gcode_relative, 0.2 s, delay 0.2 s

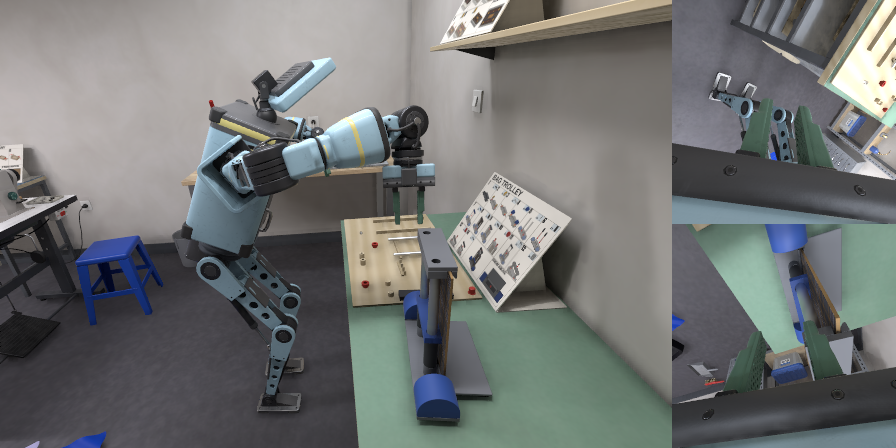R 493 -527 1086, -2 -25 -97, 99 -15 2, 39. L 292 457 934, 20 -55 -81, 29 -76 58, 23. Base. Camera 337 -1248 1403, -1 91 -40, 100 -2 -7

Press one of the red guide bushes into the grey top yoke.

T1 G91 G1 X-14.9 Y22.4 Z-40.4 A6.4 B-1.0 C-0.8 S38.5
